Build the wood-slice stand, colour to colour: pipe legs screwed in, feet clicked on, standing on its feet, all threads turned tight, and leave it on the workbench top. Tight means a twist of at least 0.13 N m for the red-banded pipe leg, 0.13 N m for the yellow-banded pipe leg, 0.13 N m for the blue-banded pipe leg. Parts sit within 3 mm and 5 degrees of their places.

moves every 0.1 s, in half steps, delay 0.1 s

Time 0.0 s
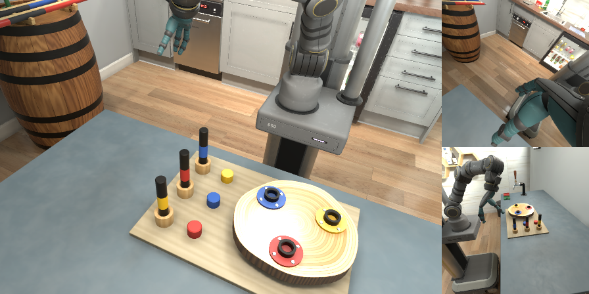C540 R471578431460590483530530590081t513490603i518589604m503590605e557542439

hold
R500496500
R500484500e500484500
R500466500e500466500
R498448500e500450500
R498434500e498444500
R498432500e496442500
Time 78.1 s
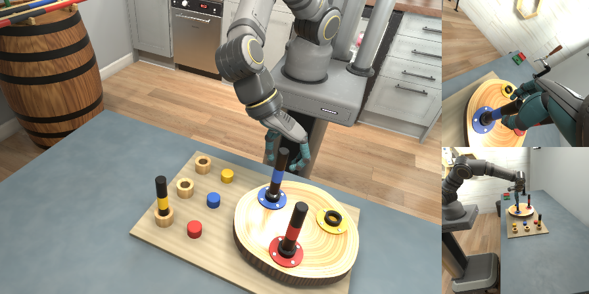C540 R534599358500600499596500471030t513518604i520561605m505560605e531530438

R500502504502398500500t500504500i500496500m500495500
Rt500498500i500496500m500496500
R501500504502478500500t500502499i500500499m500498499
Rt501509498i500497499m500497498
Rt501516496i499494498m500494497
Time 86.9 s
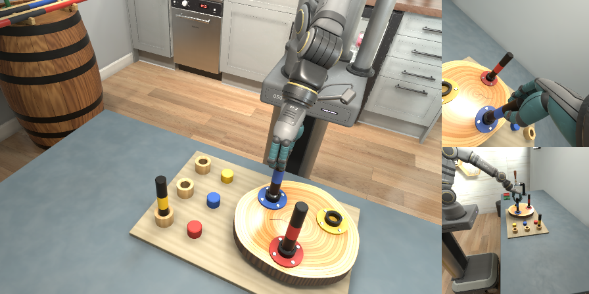C540 R534600359503600500436502423014t512526604i520552605m506553605e571511443

R498498500503642506500
R498498500503646504500
R500498500502648502500
R500498500500648502500
R500498500500648500500
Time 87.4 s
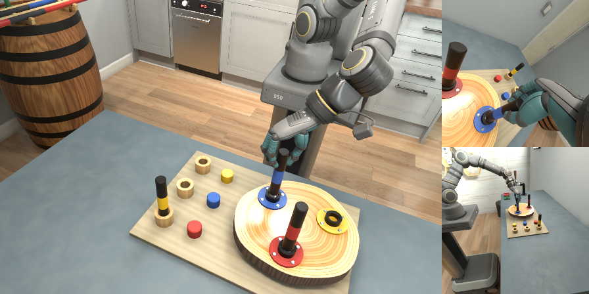C540 R534600359501600500400501509015t513525604i520552605m506552605e585524428

R500498500500648500500
R500498502502630500500
R500498502502588498500
hold
R500498502t504512497m499494498
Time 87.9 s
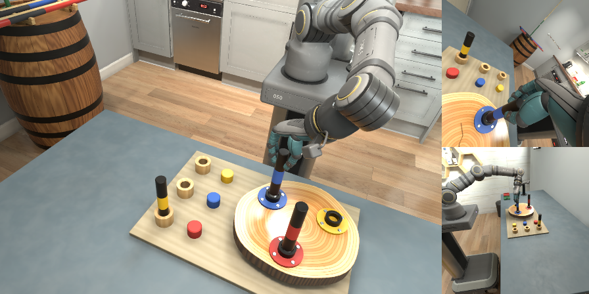C540 R534600359500600500448500585014t512525604i520552605m506552605e573546412

Rt503509497i499495498m499496498
R500498502500500500500
Rt501508498i499495498m500497499
Rt500503500i500498500m500499500
R500498502500498500500t499500500i500500501m500501500
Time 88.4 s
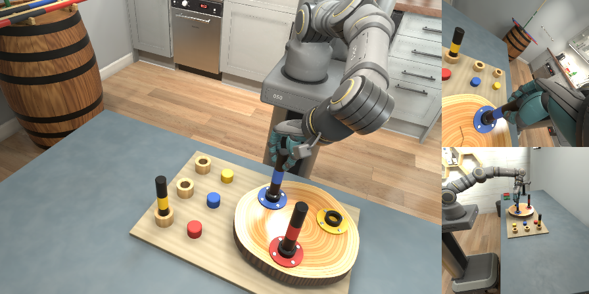C540 R534600359500600500454500589015t513524604i520552605m505552605e571548411

R500498500500464500500t500499500i500501500m500501500
R498498500500420500500t500499500i500502500m500502500
R500498500500380500500t500498500i500502500m500503500
R500498502500360500500t500496500i500505500m500505500
R500498504500352500500t500493500i500508500m500508500
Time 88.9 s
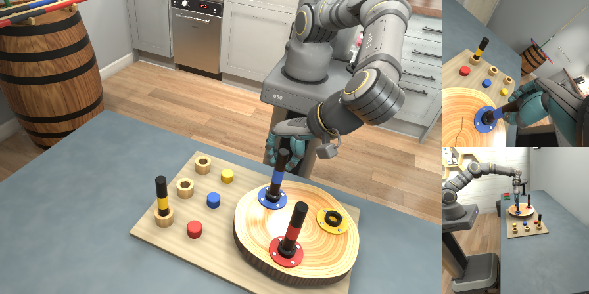C540 R534599358500600500422500563020t513522604i520555606m505555605e579539415

R500500504500350500500t500495500
R500500502500348500500m501504500
R502500502500350500500
R502500500498356500500t500499500
R502502500498362500500
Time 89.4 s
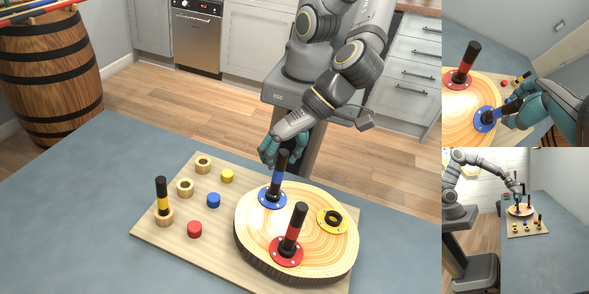C540 R534600359501600501406501466033t513517604i520562606m506563605e583518434

R500500500498372500500
R498498500498386500500
R496494500498398500500e394486541
R496494500498404500500
R496494498498404500500e394510527
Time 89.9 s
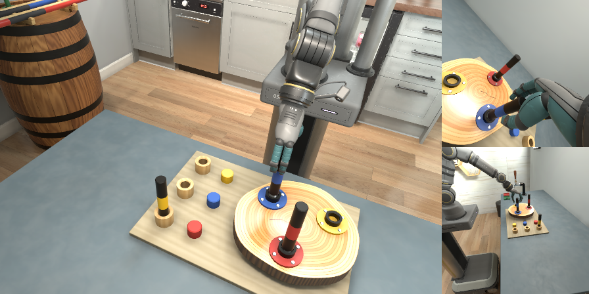C540 R534600359500600502462502408034t513516604i520562606m506563605e565510445

R497496496498402498500
R497494496497394496500
R499494496497378496500
R499494496497364496500
R496494498497356496500
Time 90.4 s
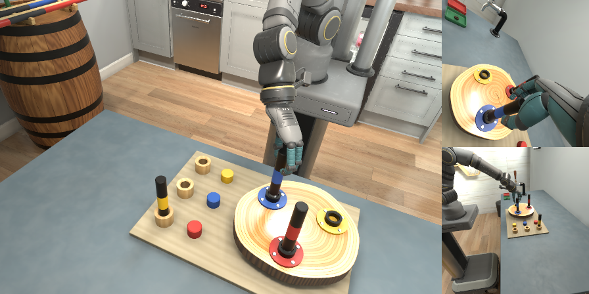C540 R534600359498600501533502406034t513516604i520562606m506563605e545514449

R496496498499352496500
R496498500500352496500
R496500501500352498500t500505500i500493499m500495500
R496502501502352500500t500510500m500489500
R498502504502374500500t500505500i500494500m500492500
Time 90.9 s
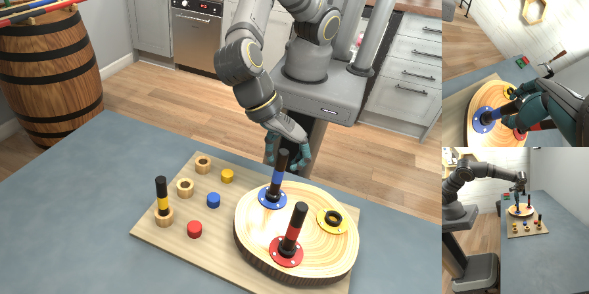C540 R534599358500600499598500479029t513518605i520559605m506560605e530533437

R500502502502416500500t500504500i500495500m500495500
Rt500504500i500496500m500497500
Rt500504499i499499499m500497499
Rt501508498i499498499m499495498
Rt501510497i499497499
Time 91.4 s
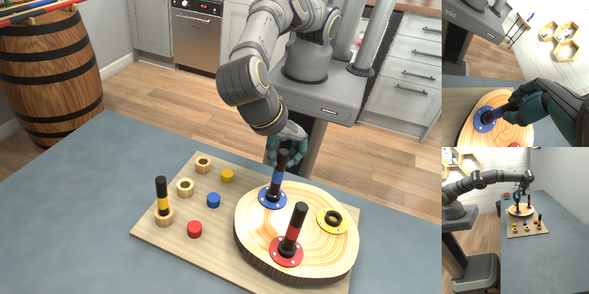C540 R534600359500600500597500525017t513524605i520554605m506553605e534548423

R500498502500520500500t501511497i499495499m500495498
R500498502500562500500
R500498502500606500500m500495498
R500498502500636498500
R502498502500646498500t501512497m499494498
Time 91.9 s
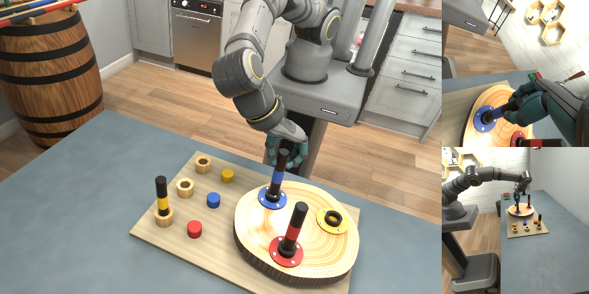C540 R534600358499600500600501492015t513525604i520553605m506552605e531542429

R502498502500650498500t501514496i499495499m500493498e537382593
R500498502500650500500
R500500502500650500500t502515495
R500500502500642500500
R500500502500628500500
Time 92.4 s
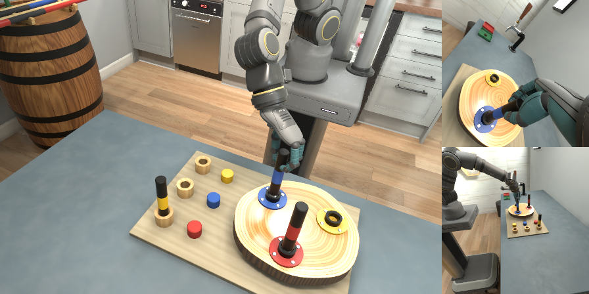C540 R534600359500600501545501411014t511525604i519552605m506552605e537519447

R500500502498616500500
R500500502498604502500
R502500500498598502500t503513496i499494498m499492496e612482478
R502498500500594500500
R502500500500596500500e605506467
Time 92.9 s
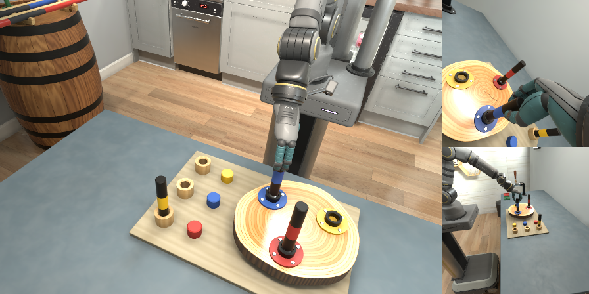C540 R534600359500600500470500405014t512526604i520553605m505553605e558510447

R500498500500606500500
R500498498502618502500
R498496498501632504500
R498496498501642506500
R498496498501646506500
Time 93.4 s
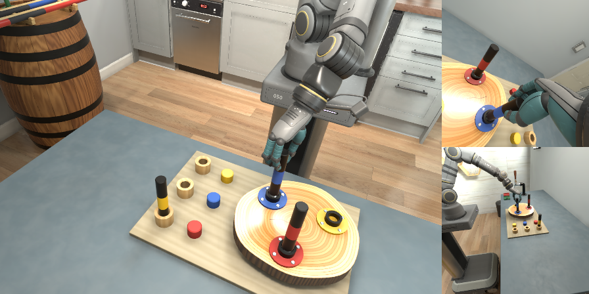C540 R534600359502600500412502453014t513526604i520553605m505552605e578513439

R500496498501648504500
R500496500502648502500
R500498500502648500500
R500498500502648500500
R500498500502640500500
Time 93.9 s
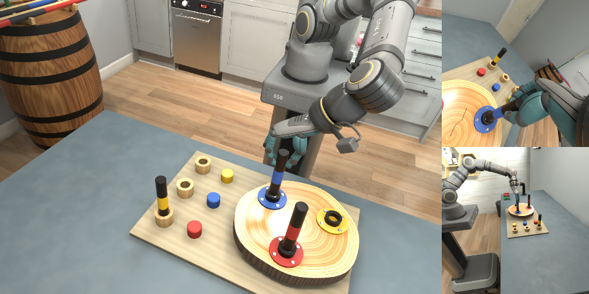C540 R534600359500600499414500551014t512525604i520553605m505552605e584531422

R500498502502602500500
hold
R500498502500522498500
hold
hold
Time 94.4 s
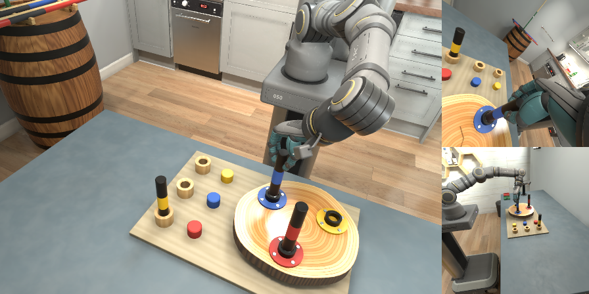C540 R534600359500600500454500589014t512525604i520553605m505552605e572547412

hold
Rt501507498i500497499m500497499
R500498500500492500500t500499500i500499500m500499500
R498496500500454500500i500501500m500501500
R498496500500410500500t500499500i500502500m500502500
R498496500500374500500t500498500i500503500m500502500
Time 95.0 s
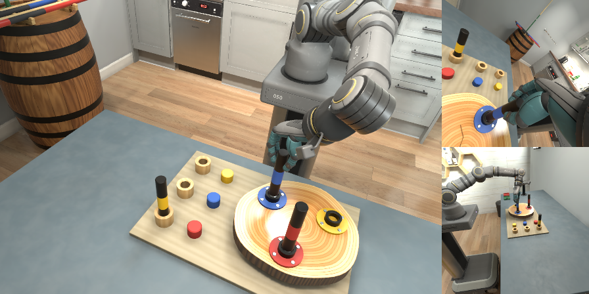C540 R534600358500600500445500583017t512524604i520554605m505553605e573547412

R500498502500358500500t500497500i500503500m500502500
R500500502500352502500t500493500i500507500m500508500
R500500502500350502500
R502500502500350500500
R502500502500352500500
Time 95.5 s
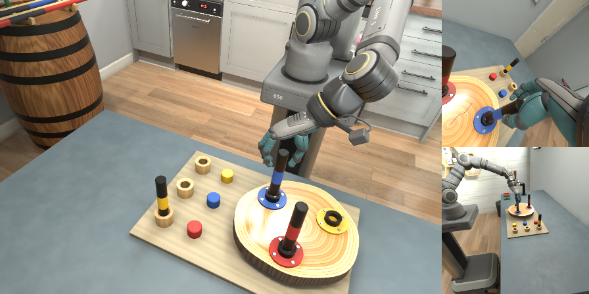C540 R533600358500600500400500502031t512518604i520561605m505561605e586525427

R502502502500356500500i500501500
R502502502500362500500
R500500500498376500500
R498496500498390500500
R496494498496400500500e392488539
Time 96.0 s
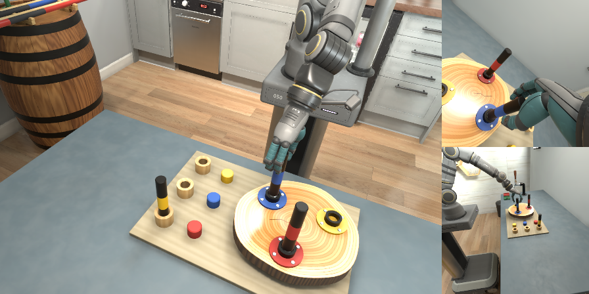C540 R534601359501600502440502420034t512516604i520562605m505562605e573511442

R496494498498404500500
R496496498498404500500
R497496496498400498500
R497494496497390496500e386538512
R497492496497376496500
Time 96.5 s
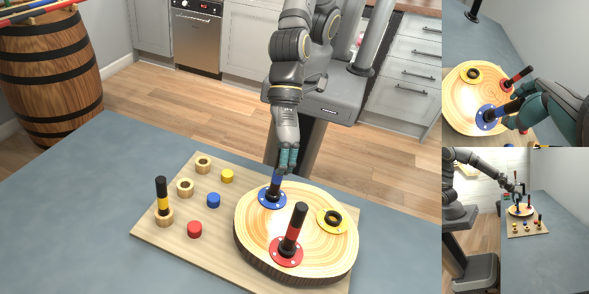C540 R534601359498600502504502400034t512516604i520562605m505562605e552511448

R499492496497362494500
R498494498499354496500
R496498500500352496500
R496500500500352498500m500499500
R496502501500352498500t500506500i500494500m500494500
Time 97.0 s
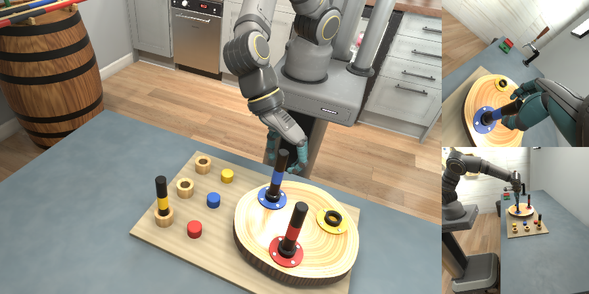C540 R534599358499600500584500445034t512516604i520562605m505562605e533525443

R498502502500352498500t500511500i500489500m500490500
R498502504502382500500t501505500i500498500m500498500
R500500502502426500500t501500500i500499500m500499500
Rt500498500i500497500m500496500
Rt500505499i500495499m500496499
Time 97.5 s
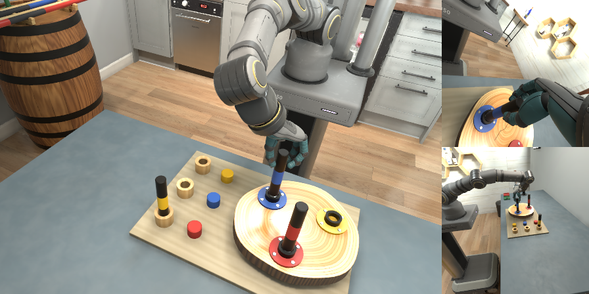C540 R534600358500600500597500523022t513522604i520557605m505557605e533547424

R500500502t501511498i499493499m500494498
Rt500504500i500499500m500498500
R500500502500526500500i500498500m500498500
R500498500500566500500t500508498i499495499m500496499
R500498500500604500500t501514495i499493497m500494497
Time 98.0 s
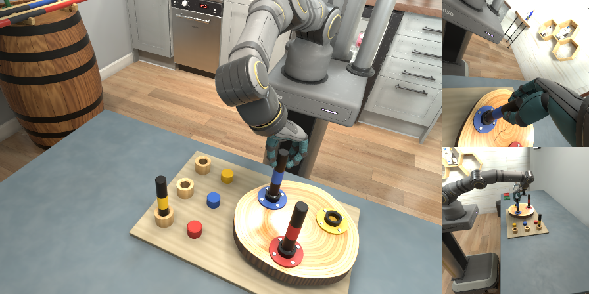C540 R534600358500600500598500520016t513524605i520553605m505553605e534548423

R500498502500624500500m500494497
R500498502500632498500t502514496i499492498m500492498
R500498502500634498500t502512497i499493499m500494499
R500498502498636498500t503514496m500493498
R500500502500636500500t503515496i498493498
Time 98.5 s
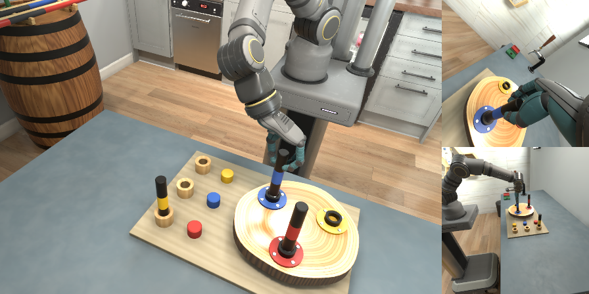C540 R534600358500600500580500440014t512524604i520551605m505551605e531528441

R500500502500636500500t503514496i498494498m500494497
R500502502500634502500t503512497i499495498m500495498
R500502502500626502500t503510497m500496498
R502500502500614502500i499495498
R502500502498602500500t504510497i499494498m499494497e615478480
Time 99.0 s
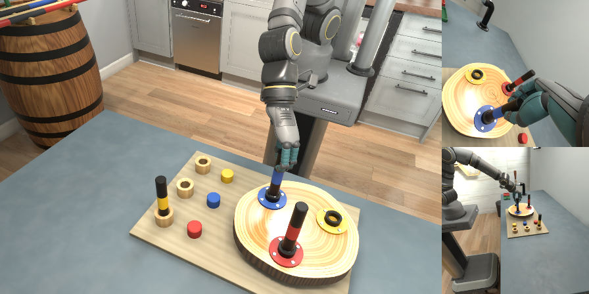C540 R534600359500600501501501400014t512525604i521552605m506552605e547513448

R502500500498594500500t504513496i498492498m499492497e608490475
R502500500498592500500
R502500498500592500500t503513496i498491497e597510466
R502498498502604502500
R500498498501616504500
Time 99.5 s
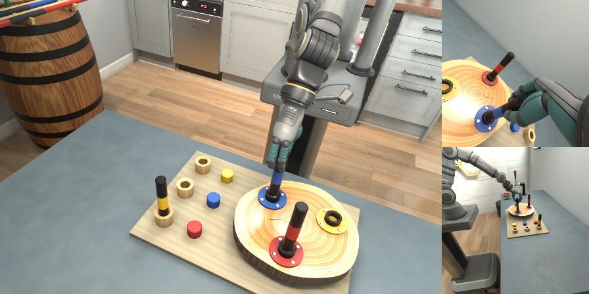C540 R534600359502600500440501420014t513526604i520553605m505552605e568510444

R500498498501628504500
R500498498501630504500
R500498498501600504500
R502498500501560504500
Rt507514496
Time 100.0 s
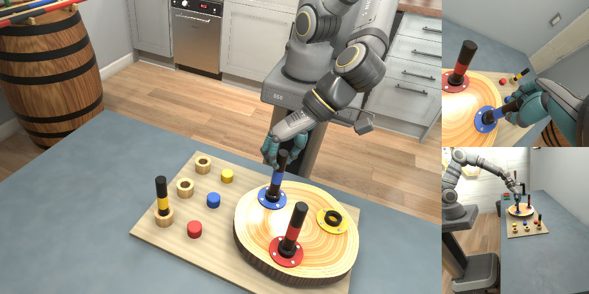C540 R534600359501600500401501488013t509525604i520551605m505552605e583519433

hold
R500498500500502500500t509514496i498493498
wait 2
Rt506509498i499496499m500495498
R500496502t501502500i500499500m500499500
R500484502t500499500i500501500m500501500
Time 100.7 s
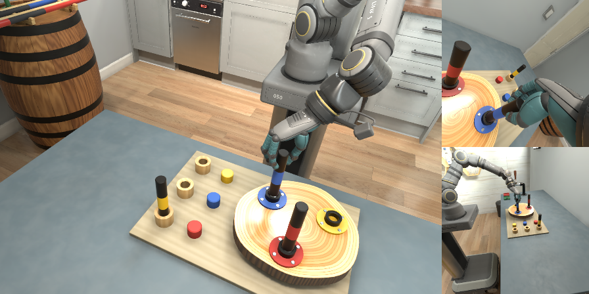C540 R534600358500600499400500494014t509525604i520551605m505552606e585521431

R500468502t500498500i500502500m500501500
R498446500i500502499m500501499
R498434500t500497500i500502500m500502500
R498438500t502493500i500508499m500508499
R498450502t503488500i499513500m500513499
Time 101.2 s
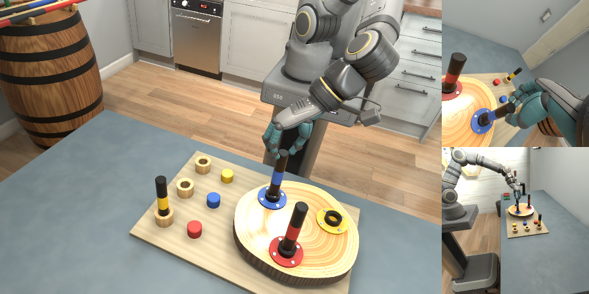C540 R534592358500600499400500494020t508522604i521555605m505555606e584519433

R498470502t503485500i499516500m500516499
Rm500511500
Rt502494500i500506500
hold
hold
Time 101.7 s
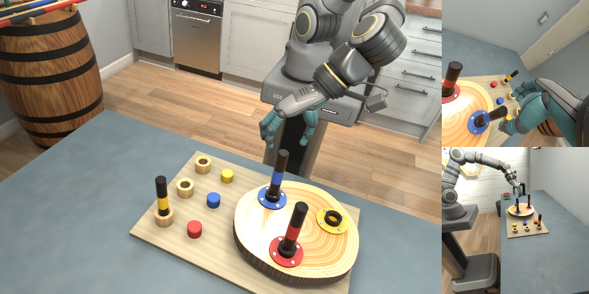C540 R534587359500600500400500494052t512507604i520572605m505572605e583517435

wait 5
Rt504502501i500503500m500501500
Rt526516500i501513498m500510501
Rt543536489i502533489m500524501
Rt542554473i502540481m499541492
Rt517562462i501533480m498541484
Rt492551465m498531481
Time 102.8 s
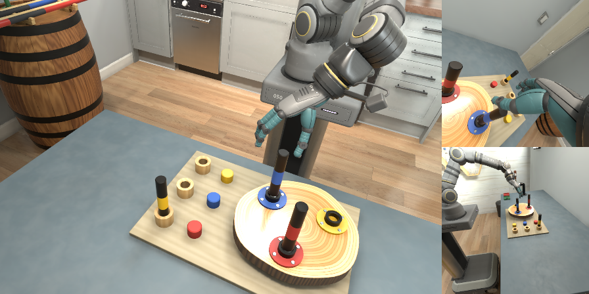C540 R534587359500600500400500494050t554537596i522601597m505596606e583517435

Rt484530479i500508492m499516487
Rt489512492i500501499m500506494
Rt497502499i499487508m500494505
Rt502498503i498465512m500472513
Rt504496504i498456506m500454509
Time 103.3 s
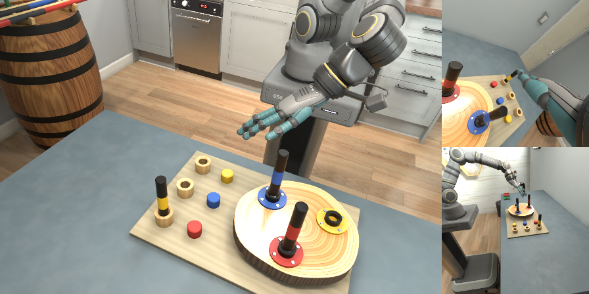C540 R534587359500600500400500494022t549586563i522616586m504625589e583517435

Rt504496503i498464497m500456501
Rt501498502i499482495
Rt501498501i500492496m500489496
Rt502498501i500497498m500495497
hold
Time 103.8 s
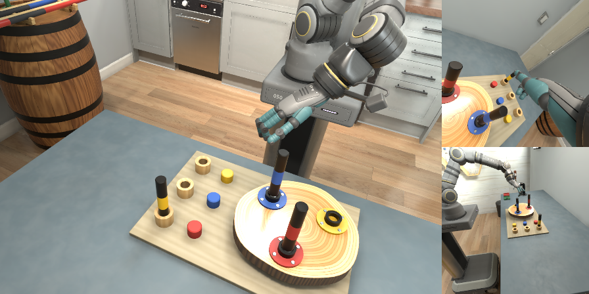C540 R534587359500600500400500494000t552582567i519569589m504574596e583517435

R498500502496500498500t501499500
R498502502491496495500
R498504502481494492500
R498506504471490488500
R498506504462486485500
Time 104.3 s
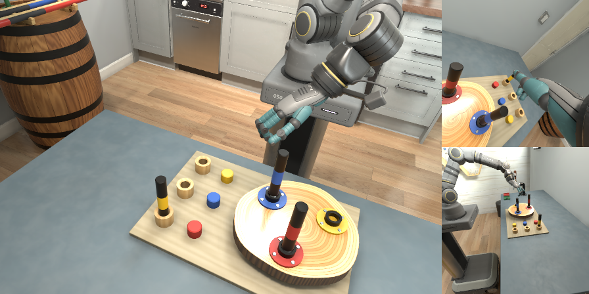C540 R534588359502600496400502492000t554580567i520567588m504571594e582516436

R500508504458484483500
R500510504454484482500
R500510504454484480500
R500510504454484480500
R500510504454484480500
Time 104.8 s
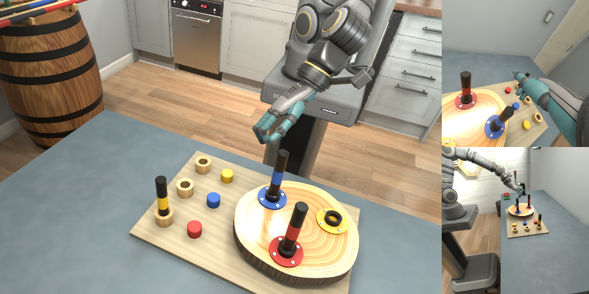C540 R534589358515594469402509481000t554580567i519567588m504571594e578510446

R498512502456484482500
R498512502458486483500
R498512502460486485500
R496510501458488485500
R498508502456486482500
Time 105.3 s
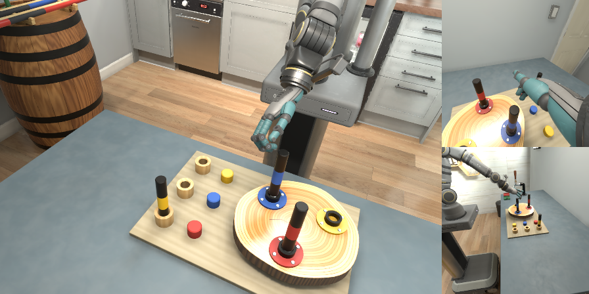C540 R535591358530578446407514467000t554580567i519567588m504571594e570507452

R498510502454484480500e450506496
R502512500454482480500e458512481
R504514500454482480500
R502514500454484480500
R500514500454484480500
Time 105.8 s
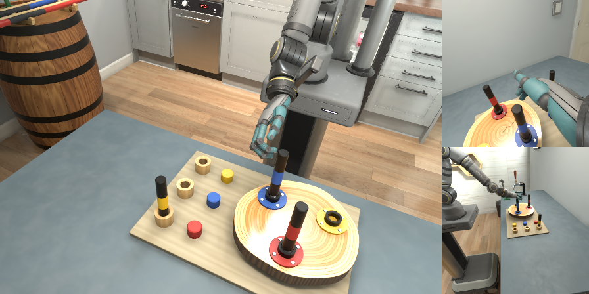C540 R535593357545555429412512454000t554580567i519567588m504571594e560508451

R498514500452484480500
R498514498452484480500
R500514498452484480500
R502514496454484480500
R507514491458486483500
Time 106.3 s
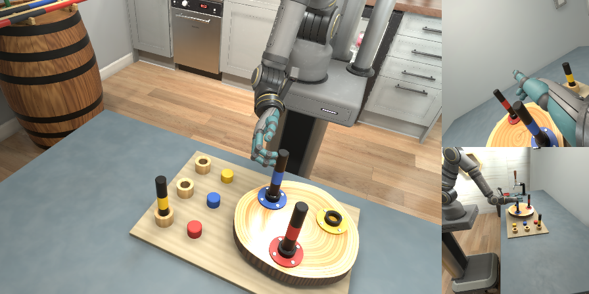C540 R536595357559523422419507441000t554580567i519567588m504571594e550516440

R519514480466488486500
R530514467475492491500i500492496m500491496
R537512462i499489494m501488493
R535508464i499490494m501489493
R523504475i500491493m500490492
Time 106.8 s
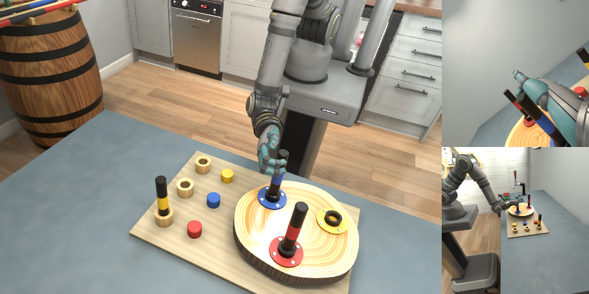C540 R540597353566501425425500434000t554580567i519561585m504564590e543527431

Ri500492492m500491492
Ri500493492m500492491
Ri500494492m500493491
Ri500495491m500494491
Ri500495491m500494490
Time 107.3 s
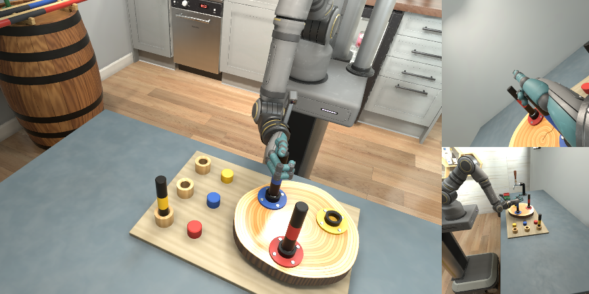C540 R543597350566500425425500434000t554580567i519549573m504550577e544528429

Ri500495491m500494490
Ri500495491m500495490
Ri500498496m500498495
R500500500i500500499m500500499
Ri500500498m500500498
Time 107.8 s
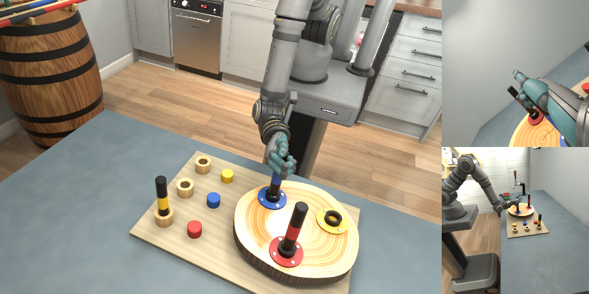C540 R543597350566500425425500434000t554580567i519542562m504542563e544528429

Ri500499496m500500496
Ri500499495m500500495
Ri500499494m500500494
R496500500500510498500m500500494
R493500495500526500500i500499494m500500493
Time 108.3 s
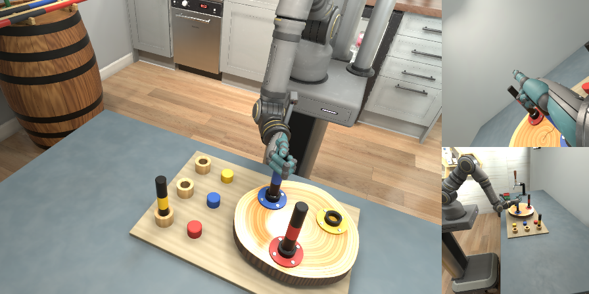C540 R543597349566500425425500434000t554580567i519541560m504542560e544528429

R489500493500540500500i500500494
R485500492500550500500i500500494m500500493
R485500494500552500500i501500494
R482500496500554500500i501500494m500501493
R482500496500556500500i501500494m500501493e530502484
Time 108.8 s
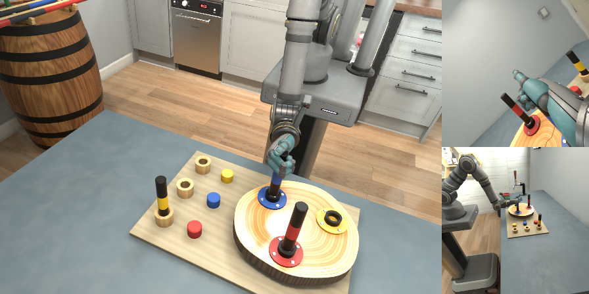C540 R541597347543500410410500457000t554580567i519538558m504538558e547527428

R482500498500556500500i500501493m500501493
R482500498500556500500i500501493m500502493
R482502500500556500500m500502493
R482502500502558500500i500502493m500503492
R482502500502558500500m500503492
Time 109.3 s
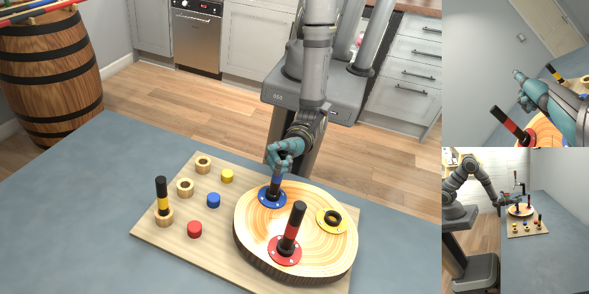C540 R536597345509499400400500491000t555580567i519535555m504535555e552528425

R484502502502558500500i501503493
R483502504500556500500m500504492
R487502504500546500500
Rm500504492
R498502502502518500500m500505492
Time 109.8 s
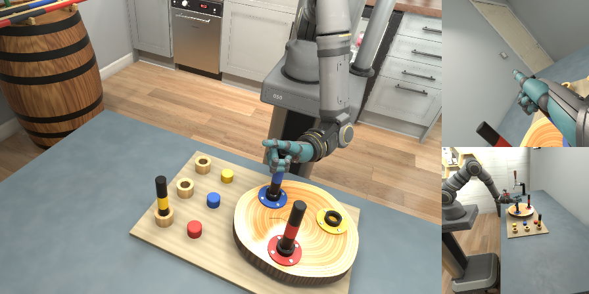C540 R531597346475500403403500525000t555579567i519533553m504532552e555532421

R500502502
R502502502500506500500
Ri500505495
hold
hold
R496502501500520500500
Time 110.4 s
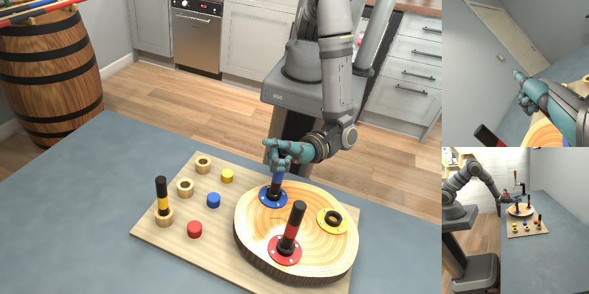C540 R531597346472500404404500528000t556579567i519532552m504532551e556533421

R492502503500534500500
R492502503500534500500
R496502503
hold
hold
